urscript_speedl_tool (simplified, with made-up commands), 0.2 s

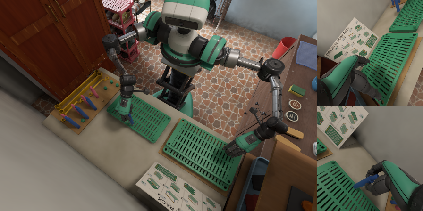R -162 807 352, 0 100 0, -31 0 -95, 14, tips 14 31 124, 24 61 126, 6 61 125, -10 43 56, -22 42 51. L 401 805 190, 0 100 0, 89 0 45, 96, tips 15 12 123, 21 -106 124, 4 -106 125, -13 -107 122, -28 -104 102. Base. Camera 1820, 1 89 46, 100 -1 0

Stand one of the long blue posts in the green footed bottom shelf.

right: speedl(in_tool([0.265, 0.105, 0.001, 0.00, 0.00, 0.00]), a=5)
right: rq_move(254)
right: set_thumb([0.000, 0.000, 0.000])
right: set_index([0.000, 0.000, 0.000])
right: set_middle([0.000, 0.000, 0.000])
right: set_ring([0.000, 0.000, 0.000])
right: set_little([0.000, 0.000, 0.000])
left: speedl(in_tool([0.000, 0.000, 0.000, 0.00, 0.00, 0.00]), a=5)
left: rq_move(0)
left: set_thumb([0.000, 0.000, 0.000])
left: set_index([0.000, 0.000, 0.000])
left: set_middle([0.000, 0.000, 0.000])
left: set_ring([0.000, 0.000, 0.000])
left: set_little([0.000, 0.000, 0.000])
set_base([0.000, 0.000, 0.00])
